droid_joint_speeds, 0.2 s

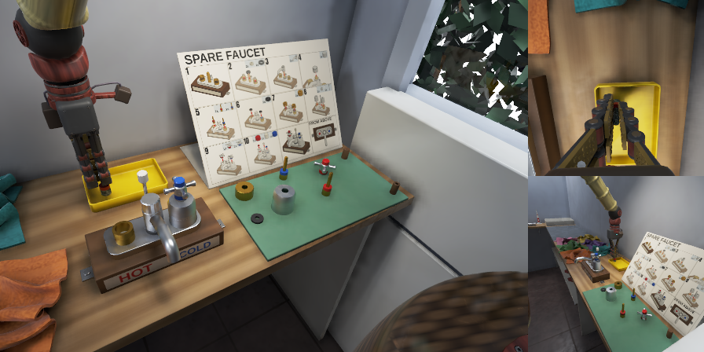R joints -39 50 26 58 0 45 -72, 603 458 926, 1 0 -100, 93 36 0, 6. Torso joints 380. Camera 57 256 1350, 76 -20 -62, -19 -98 9

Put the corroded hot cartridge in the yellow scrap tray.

[0.00, 0.05, 0.00, -0.03, 0.00, -0.02, 0.00, 1.00, 0.000]
